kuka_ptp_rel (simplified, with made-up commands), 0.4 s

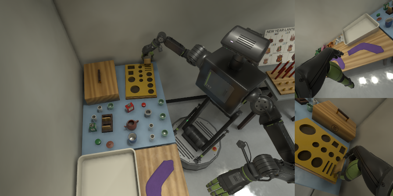R joints -35 20 81 113 58 -83 -20, 113 -615 130, 1 0 -100, 84 -54 1, 33, tips 15 13 124, 15 77 125, 6 45 62, -10 43 56, -22 42 51. L joints 47 69 -16 117 78 -91 17, 433 337 344, 0 1 -100, -96 29 1, 96, tips 15 12 123, 21 -106 124, 4 -106 125, -13 -107 122, -28 -104 102. Torso joints 461. Base. Camera 773 257 1236, -33 -43 -84, -80 60 0

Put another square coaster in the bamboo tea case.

R: PTP_REL {A1 0.90, A2 -2.58, A3 -2.35, A4 -3.45, A5 -1.37, A6 4.54, A7 -4.27}
R: GRIP(17.7)
R: SET_thumb({thumb_x -1.0, thumb_y -1.1, thumb_z 0.0})
L: PTP_REL {A1 -0.07, A2 0.06, A3 0.06, A4 0.06, A5 0.03, A6 0.03, A7 0.02}
